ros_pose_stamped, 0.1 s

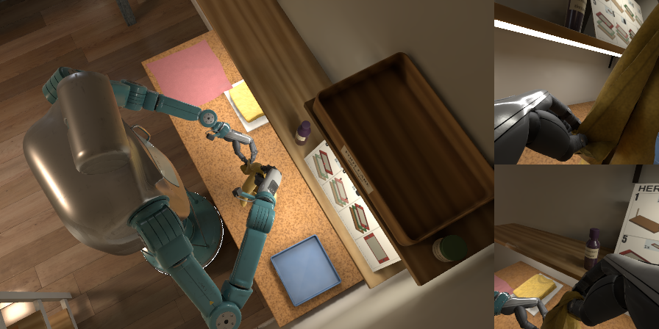R 354 -214 441, 0 62 -79, 100 7 6, 0, tips 14 46 121, 18 56 125, 4 57 125. L 389 -104 212, -28 -77 -58, -91 39 -9, 0, tips 16 -45 122, 20 -58 125, 4 -54 124. Base. Camera 108 -497 1698, 17 25 -95, 81 -59 -1
right_pose: {position: {x: 0.3539, y: -0.2143, z: 0.4408}, orientation: {x: -0.638, y: -0.698, z: -0.242, w: 0.219}}
right_gripper: {position: 0.0000}
right_thumb: {thumb_x: 0.0135, thumb_y: 0.0455, thumb_z: 0.1214}
right_index: {index_x: 0.0185, index_y: 0.0564, index_z: 0.1251}
right_middle: {middle_x: 0.0042, middle_y: 0.0565, middle_z: 0.1248}
left_pose: {position: {x: 0.3889, y: -0.1035, z: 0.2124}, orientation: {x: 0.471, y: -0.752, z: 0.284, w: 0.363}}
left_gripper: {position: 0.0000}
left_thumb: {thumb_x: 0.0157, thumb_y: -0.0449, thumb_z: 0.1218}
left_index: {index_x: 0.0201, index_y: -0.0575, index_z: 0.1251}
left_middle: {middle_x: 0.0043, middle_y: -0.0545, middle_z: 0.1242}
base: {forward: 0.0000, left: 0.0000, turn_left: 0.000}

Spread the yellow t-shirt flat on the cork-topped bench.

right_pose: {position: {x: 0.3537, y: -0.2143, z: 0.4409}, orientation: {x: -0.638, y: -0.698, z: -0.242, w: 0.219}}
right_gripper: {position: 0.0006}
right_thumb: {thumb_x: 0.0182, thumb_y: 0.0646, thumb_z: 0.1121}
right_index: {index_x: 0.0199, index_y: 0.0374, index_z: 0.1170}
right_middle: {middle_x: 0.0047, middle_y: 0.0478, middle_z: 0.1206}
left_pose: {position: {x: 0.3893, y: -0.1026, z: 0.2124}, orientation: {x: 0.471, y: -0.752, z: 0.284, w: 0.363}}
left_gripper: {position: 0.0042}
left_thumb: {thumb_x: 0.0148, thumb_y: -0.0329, thumb_z: 0.1238}
left_index: {index_x: 0.0211, index_y: -0.0615, index_z: 0.1251}
left_middle: {middle_x: 0.0043, middle_y: -0.0615, middle_z: 0.1252}
